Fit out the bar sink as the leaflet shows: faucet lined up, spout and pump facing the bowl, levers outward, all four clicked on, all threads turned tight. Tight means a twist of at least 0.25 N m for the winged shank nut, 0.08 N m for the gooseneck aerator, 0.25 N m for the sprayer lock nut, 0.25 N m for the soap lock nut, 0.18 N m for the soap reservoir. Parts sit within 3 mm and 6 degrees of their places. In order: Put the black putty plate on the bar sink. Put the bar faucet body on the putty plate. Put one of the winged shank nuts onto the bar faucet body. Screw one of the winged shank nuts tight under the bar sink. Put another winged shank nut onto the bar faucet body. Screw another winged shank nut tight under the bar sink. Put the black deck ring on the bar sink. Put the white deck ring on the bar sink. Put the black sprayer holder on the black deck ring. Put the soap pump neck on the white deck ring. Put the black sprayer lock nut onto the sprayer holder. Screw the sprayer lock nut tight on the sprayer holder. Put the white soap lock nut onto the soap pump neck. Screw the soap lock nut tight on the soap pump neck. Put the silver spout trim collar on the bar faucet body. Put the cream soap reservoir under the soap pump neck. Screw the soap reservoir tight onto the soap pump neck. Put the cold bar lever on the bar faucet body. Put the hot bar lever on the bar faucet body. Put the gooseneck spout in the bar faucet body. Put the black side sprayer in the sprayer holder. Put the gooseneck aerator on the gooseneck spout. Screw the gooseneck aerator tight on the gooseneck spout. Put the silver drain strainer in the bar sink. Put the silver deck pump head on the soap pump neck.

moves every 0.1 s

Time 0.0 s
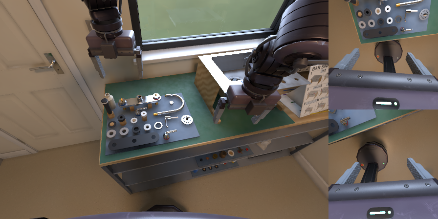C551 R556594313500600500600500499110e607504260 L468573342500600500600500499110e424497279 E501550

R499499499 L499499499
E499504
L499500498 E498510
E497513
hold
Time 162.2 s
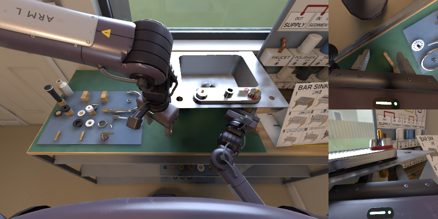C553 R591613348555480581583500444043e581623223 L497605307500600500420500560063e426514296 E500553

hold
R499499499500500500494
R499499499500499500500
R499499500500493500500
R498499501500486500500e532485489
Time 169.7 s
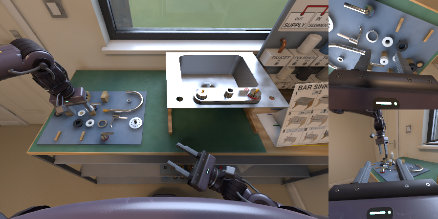C553 R508617291413481546547500588057e623588220 L409630342497599510403500474056e382538271 E500553

L452512518503485501500
L452512518502485501500e500515505
L452512518502486501500e503513509
L452512518502486501500
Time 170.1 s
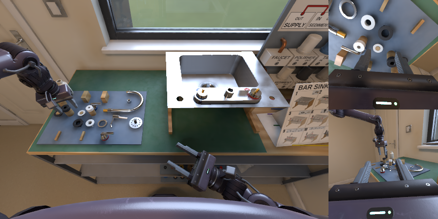C553 R508617291413481546547500588057e623588220 L390635349494599511411500455056e382543273 E500553

L452511518502486501500e508513516
L454512517502486502500
L456513516502487502500
L463512515502489501500
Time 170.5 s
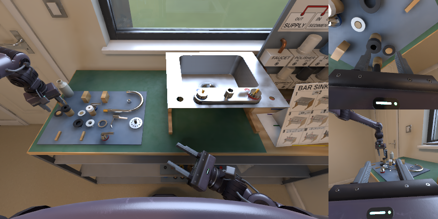C553 R508617291413481546547500588057e623588220 L366642358490599512424500435056e386548280 E500553

L472512511502491501500
L484511506501495501500
L493508503501498501500
L498504501
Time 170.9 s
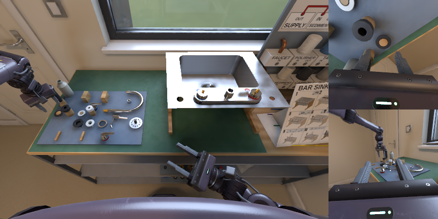C553 R508617291413481546547500588057e623588219 L357647361488599512430500429056e392554287 E500553

hold
L502498499500500500500
L502498499
hold
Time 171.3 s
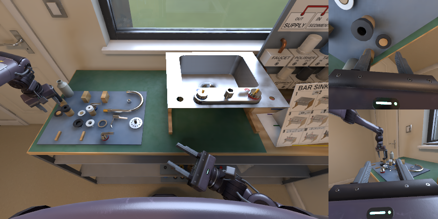C553 R508617291413481546547500588057e623588219 L356647361488599512430500429056e392554287 E500553

hold
hold
L502498498
hold
L502498498
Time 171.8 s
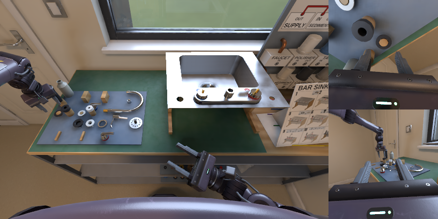C553 R508617291413481546547500588057e623588220 L357647361488599512430500429056e392554287 E500553

hold
hold
L501502499
L501506499
L500510499
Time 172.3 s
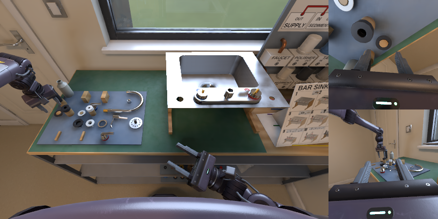C553 R508617291413481546547500588057e623588220 L357649361488599512430500429056e392555287 E500553

L500513499
L501516499
L501516499500499501500
L501513499
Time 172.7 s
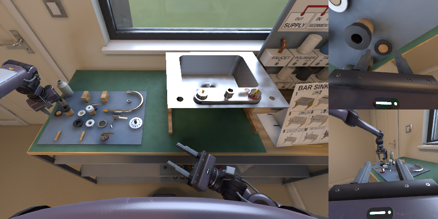C553 R508617291413481546547500588057e623588219 L357656361487598512430500428056e394559289 E500553

L502510498
L501506498
L501503499
hold
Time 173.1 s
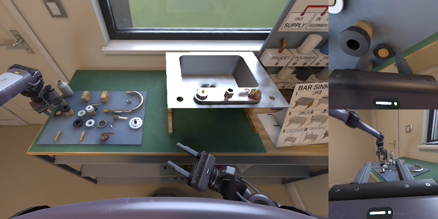C553 R508617291413481546547500588057e623588219 L357660361487598512431500428056e396562290 E500553

hold
L501499498500500500460
L501499498500500500460
L501499498500500500460
L501498499500500500460
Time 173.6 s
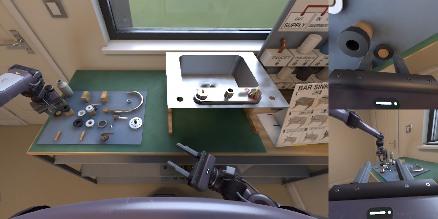C553 R508617291413481546547500588057e623588220 L357660361487599512431500428045e396562290 E500553

L501498499500500500490
L501499498500500500490
L501499498500500500490
hold
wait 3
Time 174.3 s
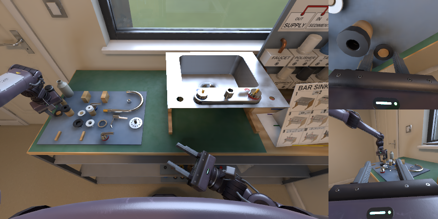C553 R508617291413481546547500588057e623588219 L357660361488599512431500428045e396562290 E500553

L501493498
L501486498
L501477499500502500500
L501468499500503500500
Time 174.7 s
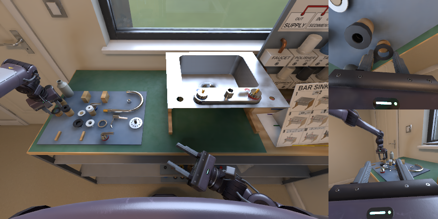C553 R508617291413481546547500588057e623588219 L357653362488599512429500429045e394559289 E500553

L501459498500505500500
L502453498500507500500
L502450499500508500500
L502448499500509500500
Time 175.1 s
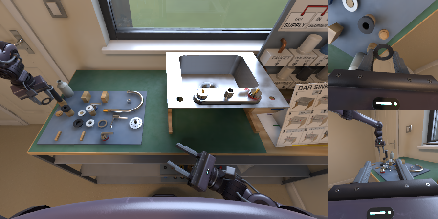C553 R508617291413481546547500588057e623588220 L357632362489598514422500438045e389548284 E500553

L503449498500510500500
L506452498499510500500
L514461497499509500500
L525471497500509500500
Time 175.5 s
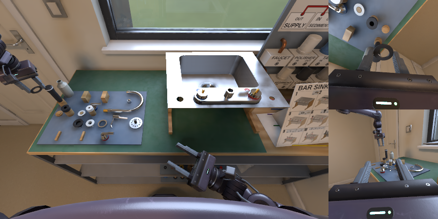C553 R508617291413481546547500588057e623588220 L360615361491599515414500449045e388538281 E500553

L537483495500509500500
L546492493500509500500
L551497493500510500500
L552499493500510500500e498496495
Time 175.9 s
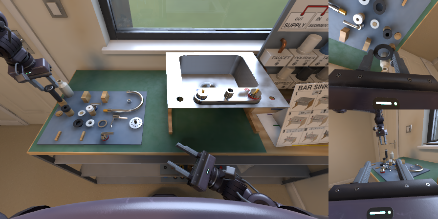C553 R508617291413481546547500588057e623588220 L379610359493598516408499462045e385536275 E500553

L553499494500509499500e501495499
L553499493499509499500e503496502
L553499493499510500500
L553499493500510500500e507495508
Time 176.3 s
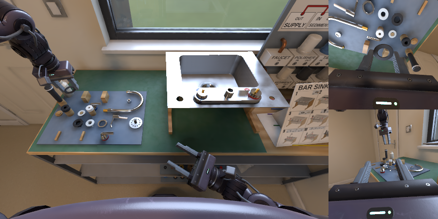C553 R508617291413481546547500588057e623588220 L405610357495598517403499478045e385534275 E500553

L553499493500509499500e509492509
L553499493500509499500
L552500493500510500500
L552500493500510500500e517488515
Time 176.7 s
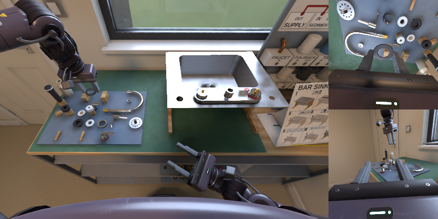C553 R508617291413481546547500588057e623588220 L428610354498598517400499492045e389531280 E500553

L552499493500510499500e521485516
L552498493500509499500e521490517
L552498493500509499500e522494518
L552497493500510500500e525494519
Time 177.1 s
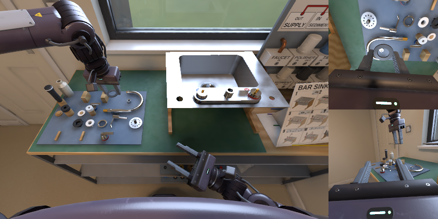C553 R508617291413481546547500588057e623588220 L448610352501599517400500505045e398526287 E500553

L551495493500510500500e526494518
L551493493500509500500e529493517
L551492493500509499500e531493516
L551491493500510499500
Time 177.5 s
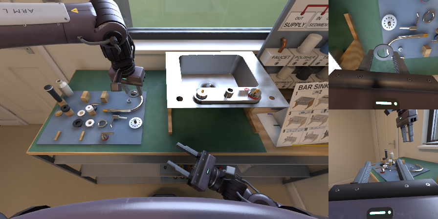C553 R508617291413480546547500588057e623588220 L474606349503599517402500522045e411523294 E500553

L551491493500510500500
L550492493500510500500
L550491493500509500500
L550491493500509499500
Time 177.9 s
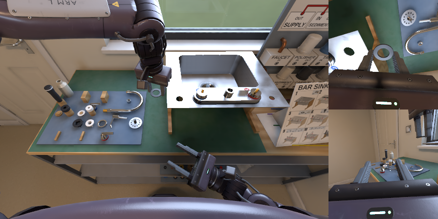C553 R508617291413480546547500588057e623588219 L497603346505599516407499536045e427520300 E500553

L548493493501509499500
L544495493500509500500
L534500494500507500500e531498502
L524504496500505499500
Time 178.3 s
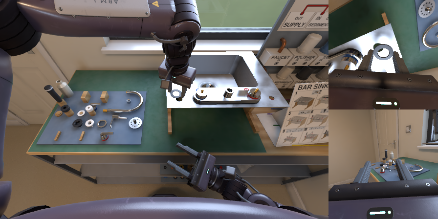C553 R508617291413480546547500588057e622588220 L515602344507599515412499547045e442519302 E500553

L513507498
L504507499
L499504499
L498501498501500500500
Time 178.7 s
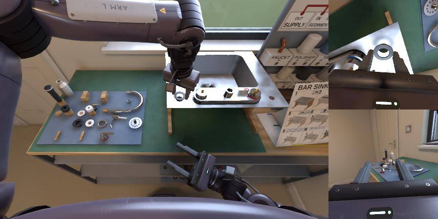C553 R508617291413481546547500588057e622588219 L517605344508599515412500548045e445521303 E500553

L499500498
hold
hold
hold
L497499499
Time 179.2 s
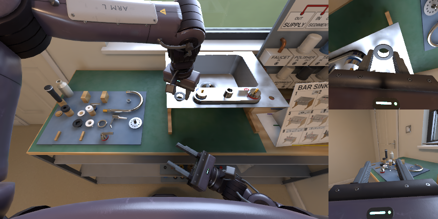C553 R508617291413480546547500588057e622588220 L517605344508599515412500548045e445521303 E500553

L496499500
hold
hold
L499500498
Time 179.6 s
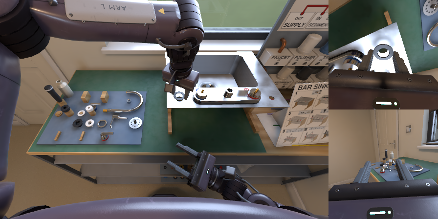C553 R508617291413480546547500588057e622588220 L517605344508598515412500548045e445521303 E500553

L499503498
L500506498500501500500
L500507498
L499505498
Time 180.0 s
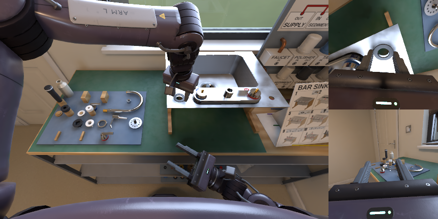C553 R508617291413480546547500588057e622588220 L517608344508599515413499549045e445522303 E500553

L499502498
hold
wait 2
L499500499499500500513
hold
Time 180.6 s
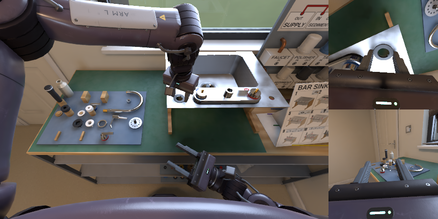C553 R508617291413480546547500588057e622588220 L517608344508599514413500549045e445522304 E500553

hold
hold
hold
hold
L499498499
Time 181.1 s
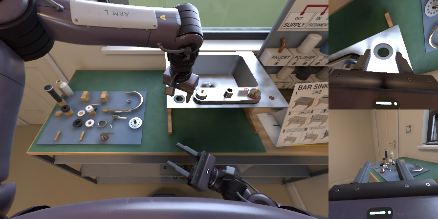C553 R508617291413480546547500588057e622588220 L517608343508599514413500549058e445522304 E500553

L499493499
L499486499
L498480498
L499476498e502484492
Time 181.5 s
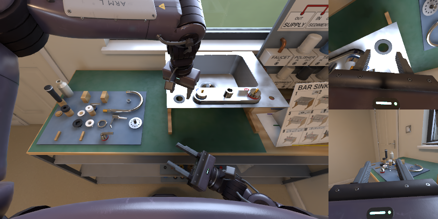C553 R508617291413480546547500588057e622588219 L517601343508599514413500549058e445520302 E500553

L499477499e504481490
L499483499e503487492
L499491499
hold
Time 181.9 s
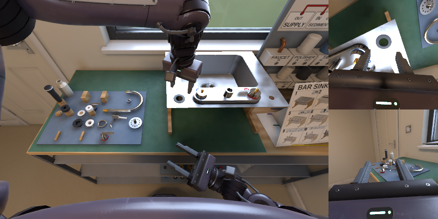C553 R508617291413480546547500588057e622588220 L517595344508599514413500549058e446514299 E500553

hold
hold
hold
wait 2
L499500498
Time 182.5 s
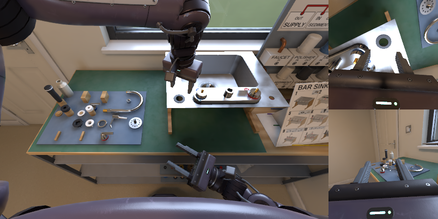C553 R508617291413480546547500588057e622588220 L517595343508599514413500549058e446514299 E500553

hold
hold
hold
L490502500500500500491
L480506501
